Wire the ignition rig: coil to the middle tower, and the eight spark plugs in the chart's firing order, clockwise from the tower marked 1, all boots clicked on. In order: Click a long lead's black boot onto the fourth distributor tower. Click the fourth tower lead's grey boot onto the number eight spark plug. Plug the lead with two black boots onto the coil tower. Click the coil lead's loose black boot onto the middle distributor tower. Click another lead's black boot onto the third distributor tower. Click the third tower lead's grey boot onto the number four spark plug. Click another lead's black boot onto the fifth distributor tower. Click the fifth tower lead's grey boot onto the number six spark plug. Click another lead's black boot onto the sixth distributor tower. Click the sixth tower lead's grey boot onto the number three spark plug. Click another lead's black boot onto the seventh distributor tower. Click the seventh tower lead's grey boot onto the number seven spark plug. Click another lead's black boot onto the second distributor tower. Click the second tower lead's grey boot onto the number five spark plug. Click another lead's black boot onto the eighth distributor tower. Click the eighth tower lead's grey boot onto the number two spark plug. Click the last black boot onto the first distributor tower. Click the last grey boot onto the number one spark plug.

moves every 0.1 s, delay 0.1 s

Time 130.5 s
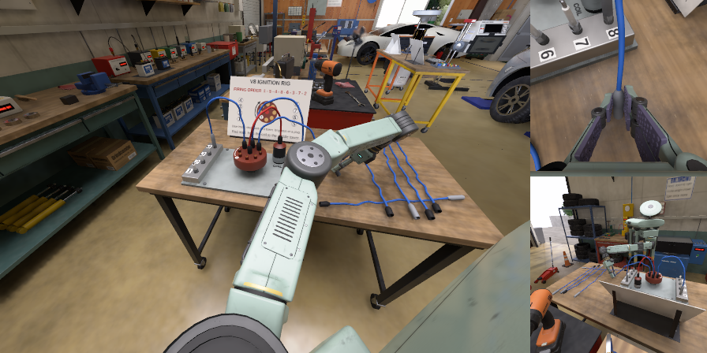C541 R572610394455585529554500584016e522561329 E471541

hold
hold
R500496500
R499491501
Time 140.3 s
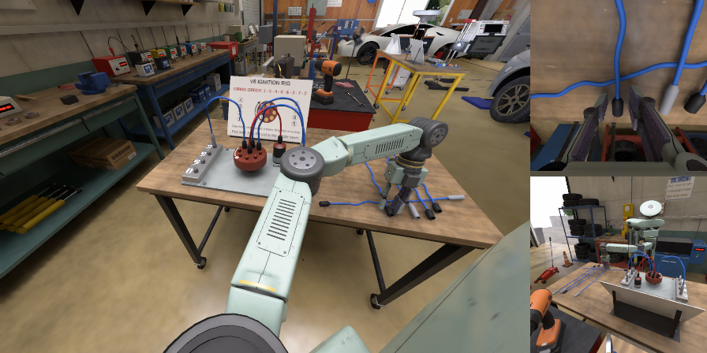C541 R604615349497598480599499485033e521565330 E471541

R500501500500500501467
hold
hold
hold
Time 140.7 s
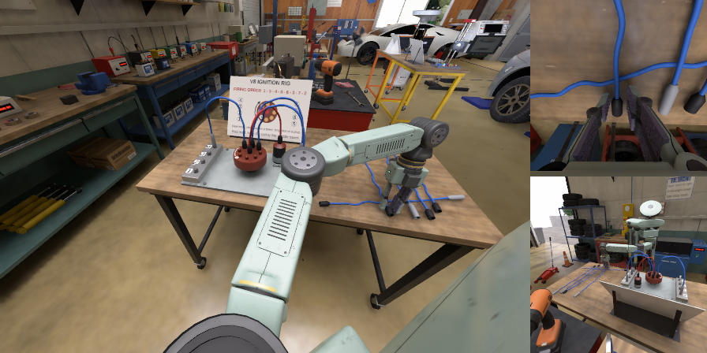C541 R604615349497598481599500485023e521565330 E471541

hold
hold
hold
hold
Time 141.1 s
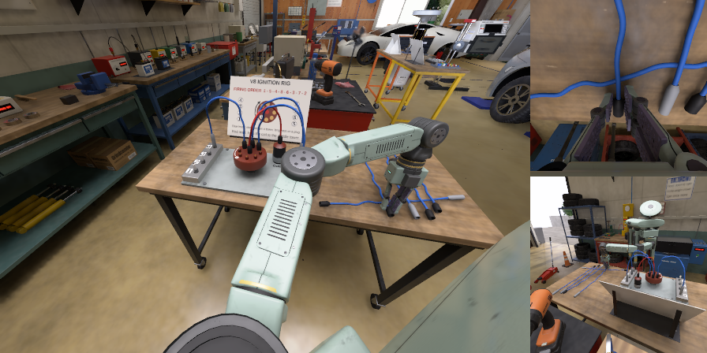C541 R604615349497598480599500485018e521565330 E471541

R500498501
R500492502
R500484503
R501476504
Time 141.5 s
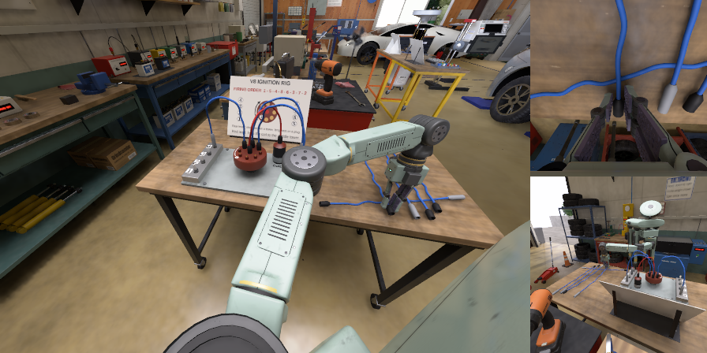C541 R604612350497598480599500485018e522564330 E471541

R501476504
R501481503
R501489503
hold
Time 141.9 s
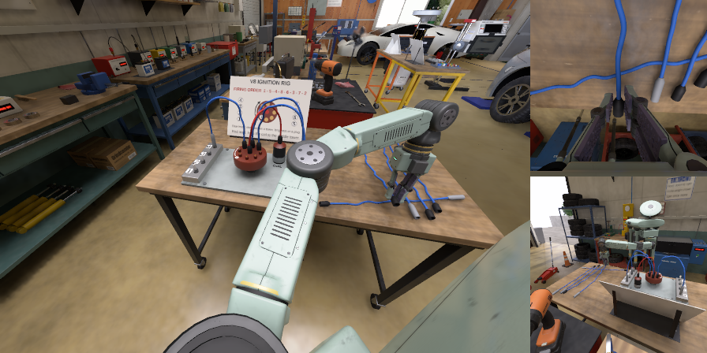C541 R604603351497598480599500485018e524560328 E471541

R500499500
hold
hold
R499494504503502499500
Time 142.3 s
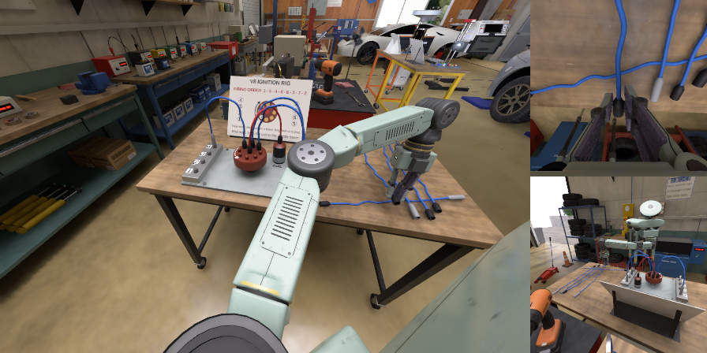C541 R604603352497598480599500485018e524559328 E471541

R497485510506505499500
R494472517511509499500
R491462523516513498500
R489453528519515497500
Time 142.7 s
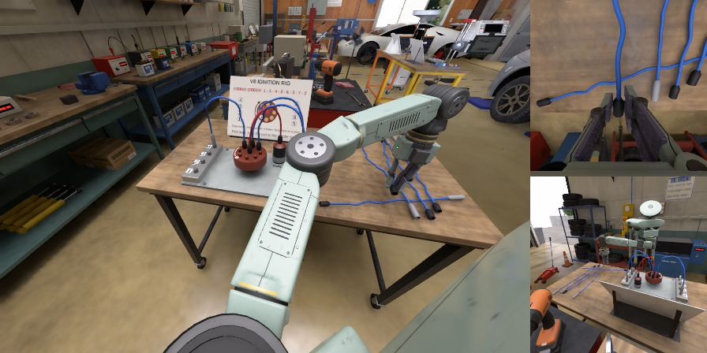C541 R602594357497600493597501475018e523554327 E471541

R488448531521516495500
R487444528522517494500
R485444523521516493500
R482442518520515492500e460483500
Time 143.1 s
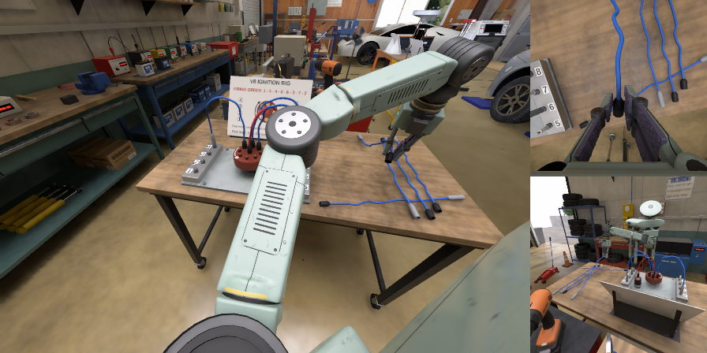C541 R596570369507597525588506452018e513541325 E471541

R480443513519514492500e461497504
R478443510519514491500e459501504
R475445506519513490500e458507505
R469447502520513489500e451510504
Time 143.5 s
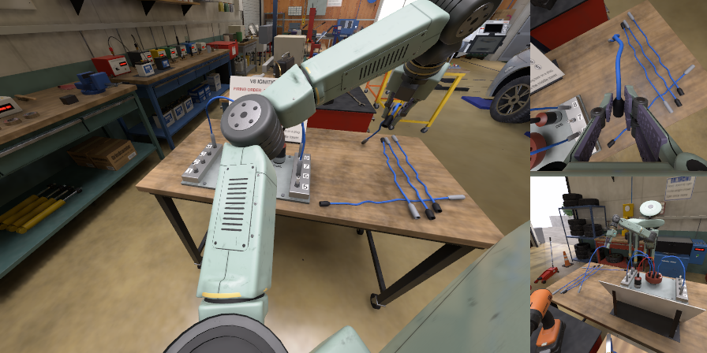C541 R587544375527583549577512437018e496536326 E471541

R464452499520513488500e442512500
R458464495521512487500e434522497
R452476492523512486500e428537495
R447494490522511487500e422548487
